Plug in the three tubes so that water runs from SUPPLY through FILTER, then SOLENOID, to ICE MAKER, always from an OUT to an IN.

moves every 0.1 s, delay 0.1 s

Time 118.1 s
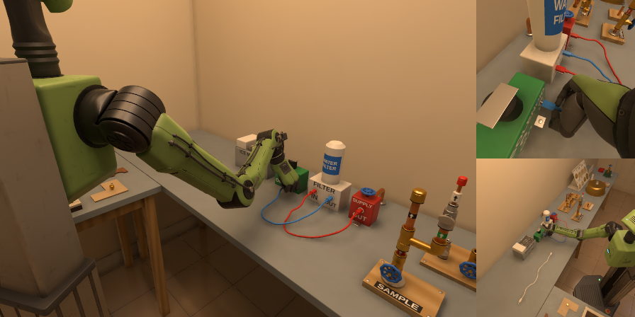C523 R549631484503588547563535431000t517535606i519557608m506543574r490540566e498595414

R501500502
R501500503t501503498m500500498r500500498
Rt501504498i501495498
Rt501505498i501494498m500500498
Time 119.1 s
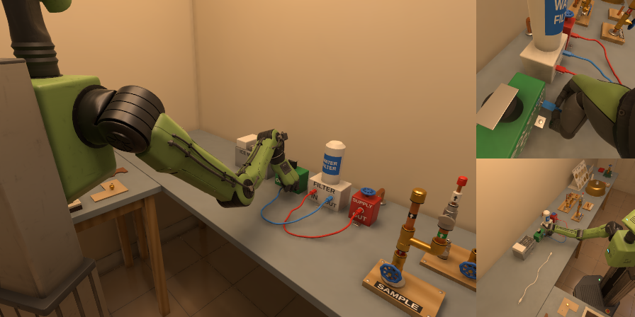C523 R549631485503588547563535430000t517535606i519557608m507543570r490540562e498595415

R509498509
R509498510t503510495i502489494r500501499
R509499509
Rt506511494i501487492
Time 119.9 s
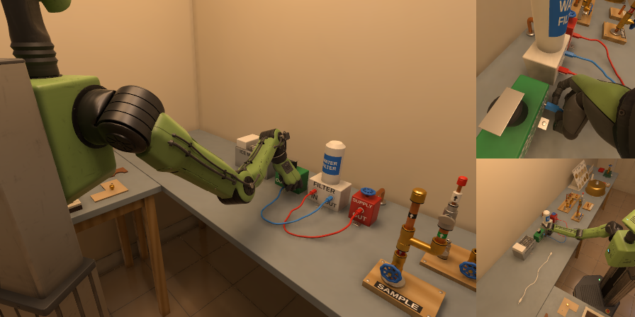C523 R551630486503588548562536431000t509536605i519558608m507543569r490541561e499593417

R499501503t510514493i503483491
R496501502
R499500505t510515491i503482489m500501499
R501500507500499501500
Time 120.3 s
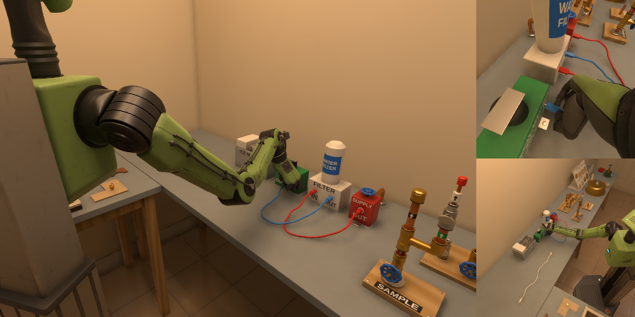C523 R551630486503588548563536431000t510535605i519558608m507543569r490541561e499594416

R502500508t509516491i503481489r500500499
R502501509t510517490i504481488
R502501508501500500500
R503501507t510518490i504480487m500500499
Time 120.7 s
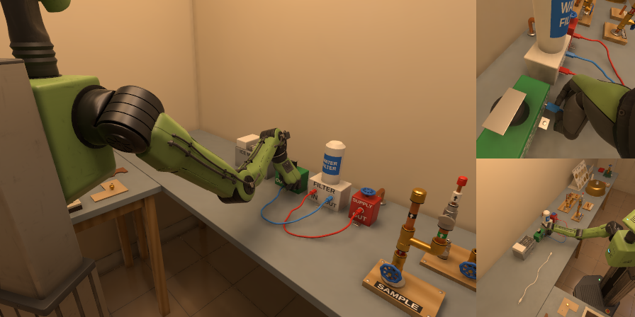C523 R551630486502588548562536431000t509536605i519558608m507544568r490541560e499593417

R503500507
R503498507t510519489i504479486
R502499508
R501500508t511520488i505478485
R501500509
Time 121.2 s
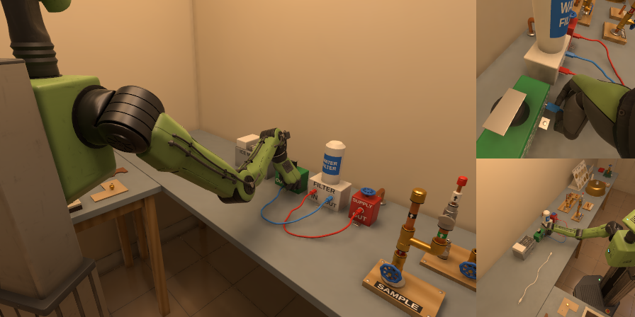C523 R551630486503588548562536430000t509536605i519558608m507544567r490541560e499593418

hold
Rt511521487i505476484m500500499r500501499
hold
R500500507t511521486
R497501501500499499500t510516491i504482489m500500502r500499501
R494501495499499499500t509503499i501495496m500499505r500498504
R492502494t507494501i499505499m499500506r500498507
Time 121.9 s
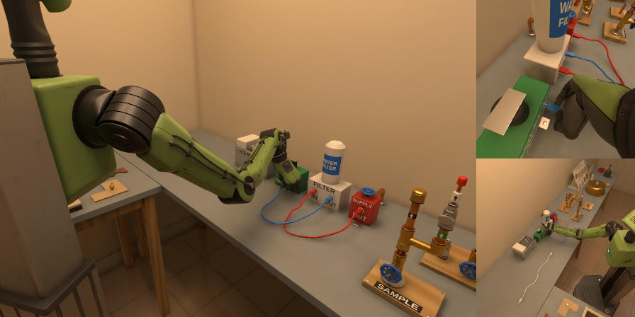C523 R551630486503587548562536431000t510536605i519558608m507544566r490542559e499593417

R493502496t506493501i499508500m500500503
Rt504492501i499508501m500500502
R500501498t501496501m500500502
R501500498500500500500t500499500i500501500m500500503
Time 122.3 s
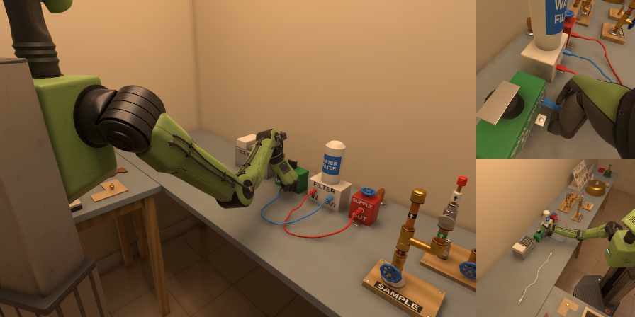C523 R548631485503588547563535431010t518529606i518565607m507544571r490540566e498595415

Rt499501500i500499500
Ri500498500
hold
Rt500504500i500496500
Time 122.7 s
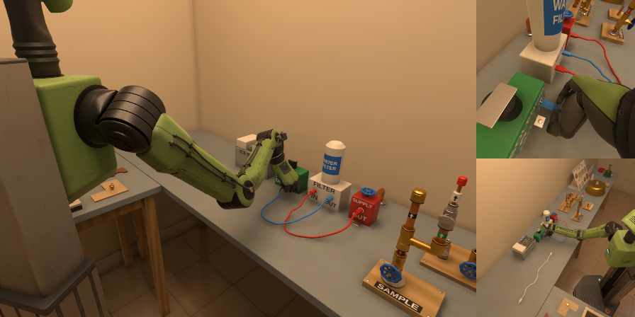C523 R548631484504588547563535431011t517529607i517565608m507544574r490540566e498595414

R499500501i500495500
R499500501i501495500
Rt500502500i501495500
Rt500502500i501495500
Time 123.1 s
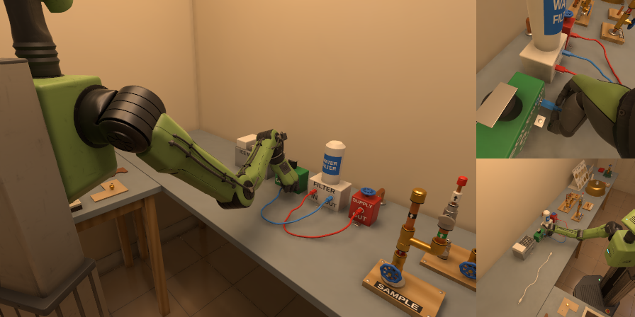C523 R548631485503588547563535431004t518532607i518560608m507544574r490540566e498595414

Rt500502500i500495500
Rt500503500i500495500
Rt500503500i499500500
Rt500499499i500499499
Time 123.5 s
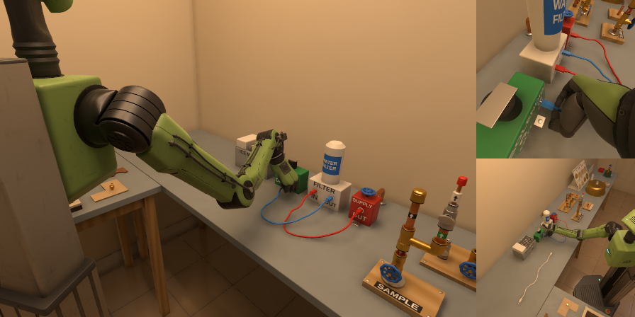C523 R548631484503588547563535431000t517535607i518556609m507544574r490540566e498595414

Rt502512492i503487491m500500498r500500499
Rt504524482i506476481m500500497r500500497
Rt505531475i508471474m500500497
Rm500500497r500500497
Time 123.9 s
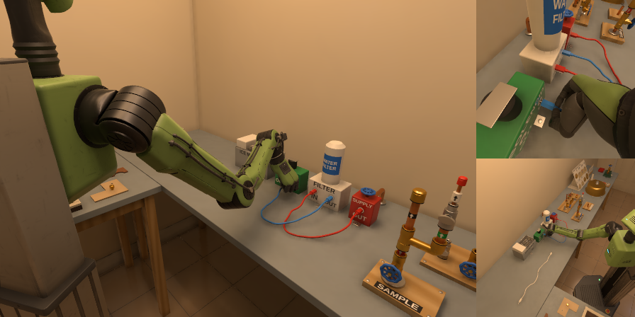C523 R548631484503588547563535431000t518538605i519554606m507544572r490540563e498595414

R501500501t504527480i506475479m500500497r500500497
R502500502t504523483i506476482m500500497
Rt503519487i505478486m500500497r500500497
R502500503i505479486m500500497r500501497
